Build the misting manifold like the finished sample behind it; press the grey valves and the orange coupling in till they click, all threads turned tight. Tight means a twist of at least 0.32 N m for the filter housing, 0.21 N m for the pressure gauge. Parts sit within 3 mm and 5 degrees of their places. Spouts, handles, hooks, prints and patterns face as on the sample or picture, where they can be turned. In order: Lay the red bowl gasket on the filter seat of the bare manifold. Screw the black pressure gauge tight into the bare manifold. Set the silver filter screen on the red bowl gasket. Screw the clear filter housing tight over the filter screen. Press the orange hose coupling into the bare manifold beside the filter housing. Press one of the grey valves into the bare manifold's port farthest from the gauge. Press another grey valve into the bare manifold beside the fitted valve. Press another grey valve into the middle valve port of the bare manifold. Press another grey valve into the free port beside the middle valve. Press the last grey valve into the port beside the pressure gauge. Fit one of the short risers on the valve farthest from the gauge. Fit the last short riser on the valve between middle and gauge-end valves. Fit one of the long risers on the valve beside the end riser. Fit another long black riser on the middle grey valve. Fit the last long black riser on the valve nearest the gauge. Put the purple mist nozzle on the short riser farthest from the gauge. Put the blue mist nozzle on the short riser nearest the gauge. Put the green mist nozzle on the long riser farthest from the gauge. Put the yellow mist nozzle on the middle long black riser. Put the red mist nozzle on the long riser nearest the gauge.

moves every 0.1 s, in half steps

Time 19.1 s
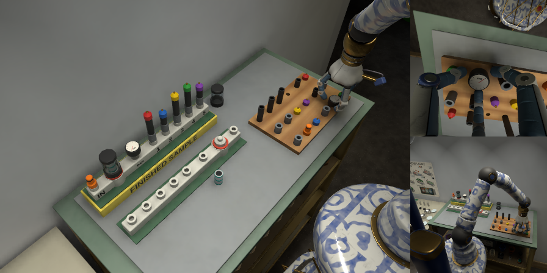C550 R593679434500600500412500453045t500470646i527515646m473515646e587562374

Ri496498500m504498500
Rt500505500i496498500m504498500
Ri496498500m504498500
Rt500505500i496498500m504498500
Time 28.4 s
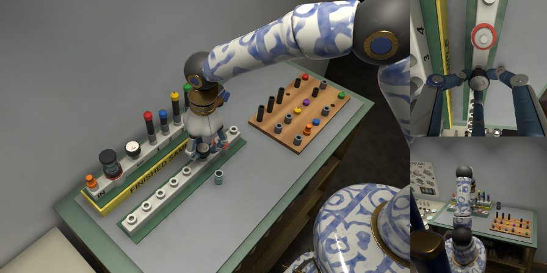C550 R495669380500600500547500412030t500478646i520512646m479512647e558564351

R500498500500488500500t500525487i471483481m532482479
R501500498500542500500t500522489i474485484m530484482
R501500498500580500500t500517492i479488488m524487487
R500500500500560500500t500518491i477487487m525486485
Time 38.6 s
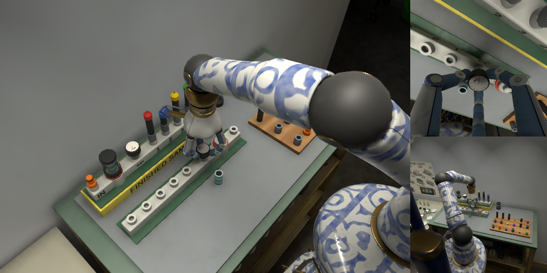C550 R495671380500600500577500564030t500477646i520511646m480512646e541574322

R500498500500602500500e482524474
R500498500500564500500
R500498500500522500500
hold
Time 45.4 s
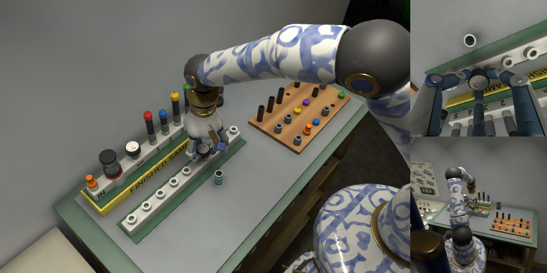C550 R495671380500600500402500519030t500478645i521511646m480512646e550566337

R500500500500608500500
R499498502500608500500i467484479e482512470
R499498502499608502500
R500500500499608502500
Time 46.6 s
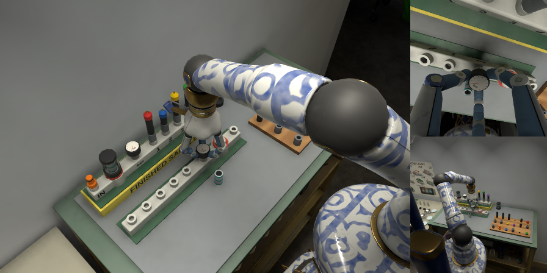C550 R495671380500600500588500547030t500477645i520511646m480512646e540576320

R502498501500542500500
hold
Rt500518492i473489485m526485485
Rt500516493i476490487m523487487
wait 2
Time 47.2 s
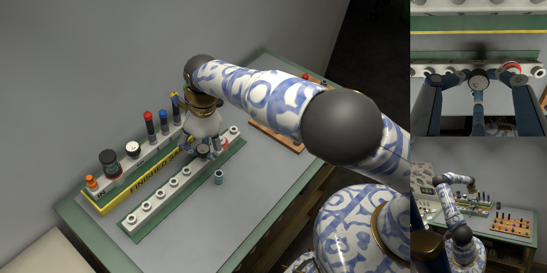C550 R495671380500600500595500530031t500477646i520512646m479512646e539578319

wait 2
Rt500509497i487495495m513493495
R502496501t500501500i499500500m501500500
Rt500499500i501500500m499500500
Rt500499500i501501500m499501500
Rt500498499i501501499m499501499
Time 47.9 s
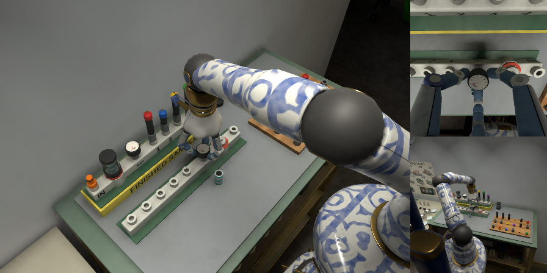C550 R495670380500600500595500530036t500474647i522512647m477512647e539578319

R500498500500492500500t500498499i502502499m498501499
R500498500500454500500t500494500i505503500m495504500
R500500500500414500500
R500500500500396500500
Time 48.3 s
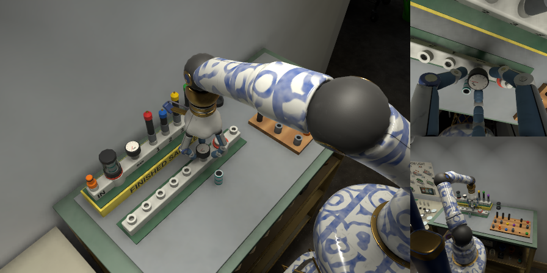C550 R495670380500600500580500560045t500469646i526515646m474515647e541575321

R500500500500390500500i502501500e515480522
R502500501500390500500
R502500501502390501500
R500500500502392501500
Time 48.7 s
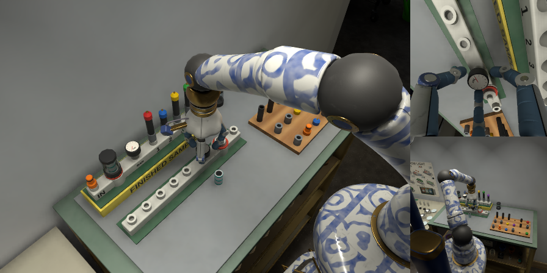C550 R495671380500600500500500600048t500468646i527516646m472516647e544571327

R500500500501392498500
R500500500501392498500
R500500500500390500500e515490522
R500498500500390500500
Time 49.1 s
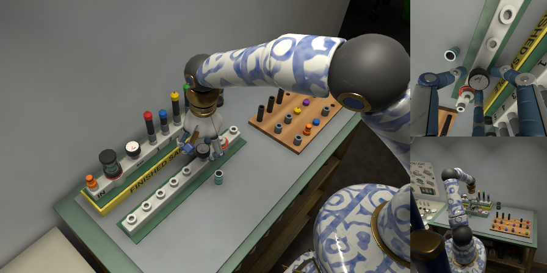C550 R495671380500600500426500568048t500468646i527516646m472516647e548568333

R500498500500392500500
R502498501500392500500
R502500501500390500500
R500500500500392500500
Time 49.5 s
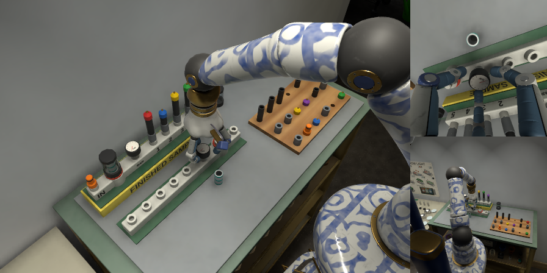C550 R495671380500600500400500502048t500468646i527516646m472516647e551566339

R500500500503392499500e510494519
R500500500503390499500
R500500500500392500500
R502500501500392500500
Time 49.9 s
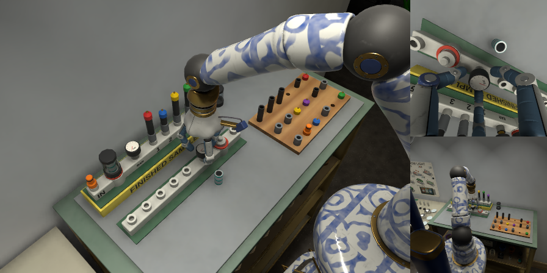C550 R495671380500600500438500422048t500468646i527516646m472516647e554565344

R502498501500392500500
R500498500500392500500e510500519
R500500500500400500500
R501500498500438500500
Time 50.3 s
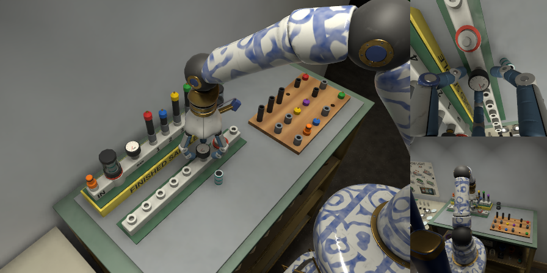C550 R495671380500600500503500400048t500468646i527516646m472516647e556565349

R500498500500478500500
hold
hold
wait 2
Rt500505500i496498500m505497500
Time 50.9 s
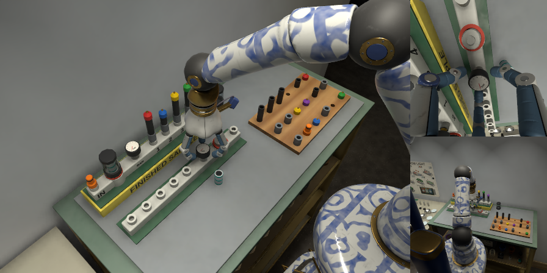C550 R495671380500600500513500401048t500468646i527516646m472516647e557565349

hold
Rt500505500i496498500
Rt500505500i496498500m505497500
Rt500505500i496498500m505497500
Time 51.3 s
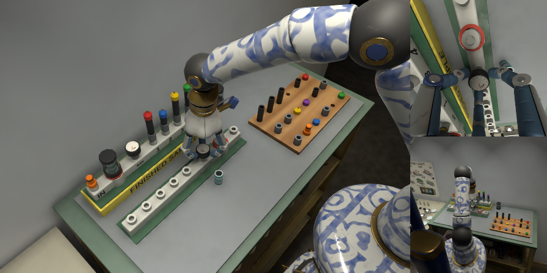C550 R495671380500600500512500401036t500475647i523513646m477513647e557565349

Rt500505500i496498500m501499500
Rt500501500i500499500m502499499
Rt500510496i488493494m514492493
Rt500517492i478487488m525486487
Rt500519491i477487487m526485486
R502500501500524500500m524485486
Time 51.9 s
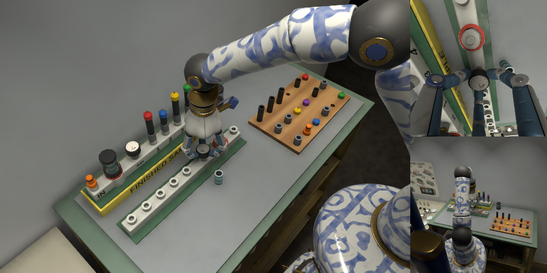C550 R495671380500600500512500401031t500477646i520512646m479512646e557565349

R502500501500568500500
R500498500500598500500t500519491i477487487m525484485
R500500500500608500500t500521489i474486484m528482482
R500500500500610500500t500524487i471484481m530481479
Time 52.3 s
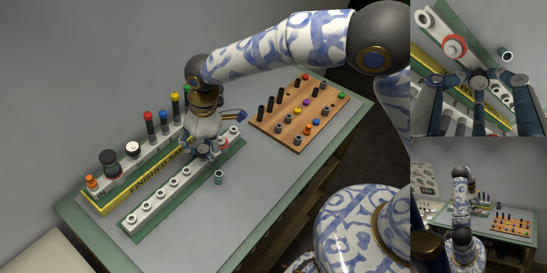C550 R495671380500600500451500413031t500478646i521511646m480513646e555565346

R500498500500610500500t500525486i469484479m531480478e484504471
R500498500500610500500t500524487i469484480
R500498500499608502500m530479479
R499498502499608502500
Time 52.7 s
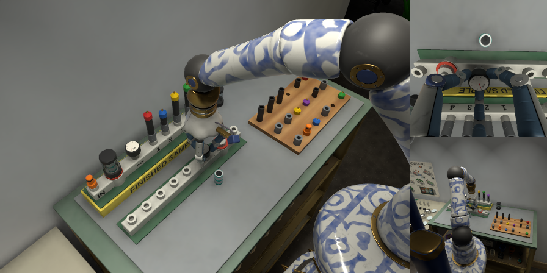C550 R495671380500600500403500477030t500478646i521511646m480513646e552565340

R499498502498610499500e483508472
R499498502498608499500
R499498502500610500500
R501498503500610500500
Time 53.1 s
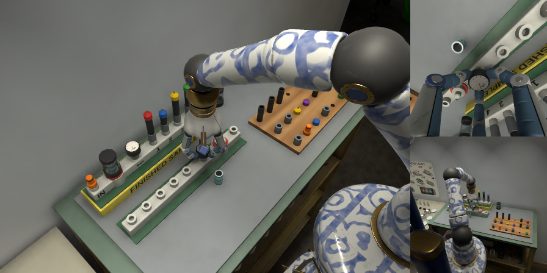C550 R495671380500600500412500547030t500478646i521511646m480513646e549567334

R501498503500608500500t500525487i468486480m529479479e484512471
R501498503500608500500
R501498503500610500500
R501498503500610500500
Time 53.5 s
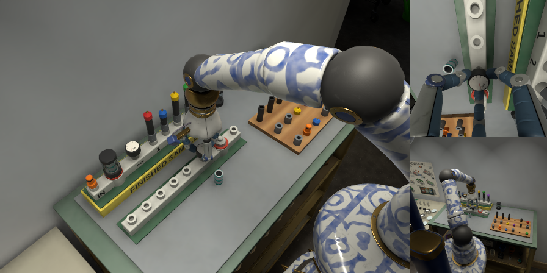C550 R495671380500600500485500599030t500477646i520511646m480513646e545570329

R502498501500610500500
R502498501500608500500e482518470
R504500502500610500500
R504500502500608500500
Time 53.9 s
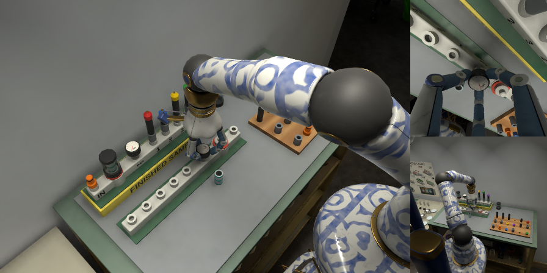C550 R495671380500600500562500578030t500477646i520511646m480512646e541574323

R504498502500608500500
R502498501500584500500e488520477
R503498499500542500500i468486480m530478479
hold
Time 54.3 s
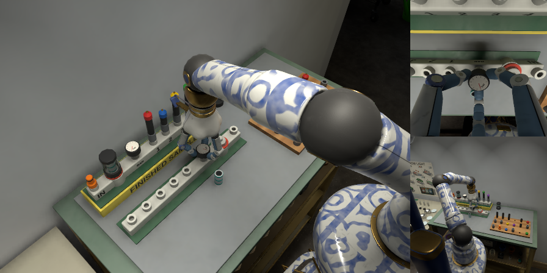C550 R495671380500600500595500530030t500477646i520511646m480512646e539578319

Rt500523488i471488483m527480482
Rt500525486i468486480m530478479
Rt500513494i483493492m516488492
Rt500500501i500499500m501500500
Rt500499500i501500500m500501500
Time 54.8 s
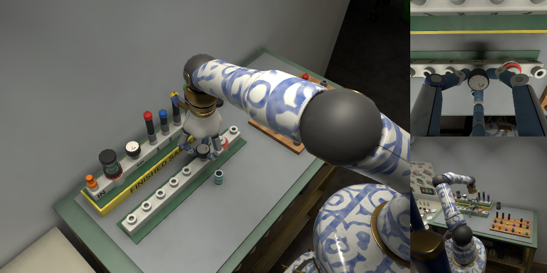C550 R495671380500600500595500530033t500475647i522511646m479512647e539578319

Rt500499500i501501500m499501500
Rt500499499i501501500m499501500
Rt500498499i501502499m498501499
R502498501500476500500t500494500i505504500m494503500
R500498500502432501500t500494500m495503500
